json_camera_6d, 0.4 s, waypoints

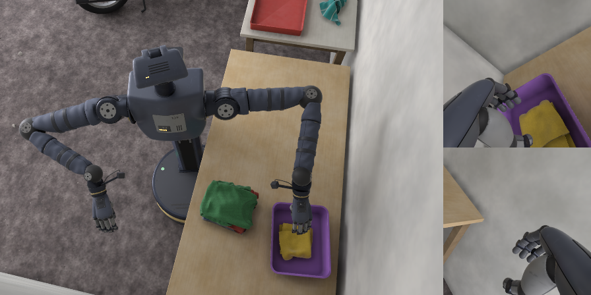R -441 305 1437, 10 69 71, 25 68 -69, 43, tips 15 18 124, 21 76 126, 4 76 126, -13 75 122, -28 78 109. L 292 302 1414, 3 55 84, -2 -84 55, 54, tips 15 -13 125, 21 -82 126, 4 -82 125, -13 -82 121, -27 -84 110. Base. Camera 2382, -2 -45 -89
{"right": {"position": [-0.441, 0.305, 1.437], "rotation": [0.963, -0.250, 0.104, 0.251, 0.677, -0.692], "gripper": 0.043, "thumb": [0.015, 0.018, 0.124], "index": [0.021, 0.076, 0.126], "middle": [0.004, 0.076, 0.126], "ring": [-0.013, 0.075, 0.122], "little": [-0.028, 0.078, 0.109]}, "left": {"position": [0.292, 0.302, 1.414], "rotation": [-0.999, 0.034, 0.009, -0.024, -0.838, 0.546], "gripper": 0.054, "thumb": [0.015, -0.013, 0.125], "index": [0.021, -0.082, 0.126], "middle": [0.004, -0.082, 0.125], "ring": [-0.013, -0.082, 0.121], "little": [-0.027, -0.084, 0.110]}, "base": [0.000, 0.000, 0.000]}

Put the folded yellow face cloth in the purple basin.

{"right": {"position": [-0.441, 0.305, 1.437], "rotation": [0.963, -0.250, 0.104, 0.250, 0.677, -0.692], "gripper": 0.060, "thumb": [0.015, 0.010, 0.124], "index": [0.021, 0.084, 0.126], "middle": [0.004, 0.084, 0.125], "ring": [-0.013, 0.085, 0.121], "little": [-0.028, 0.087, 0.109]}, "left": {"position": [0.295, 0.257, 1.405], "rotation": [-0.998, 0.056, -0.003, -0.048, -0.829, 0.557], "gripper": 0.065, "thumb": [0.015, -0.007, 0.125], "index": [0.021, -0.087, 0.126], "middle": [0.004, -0.087, 0.125], "ring": [-0.013, -0.088, 0.121], "little": [-0.027, -0.090, 0.109]}, "base": [0.000, 0.000, 0.000]}
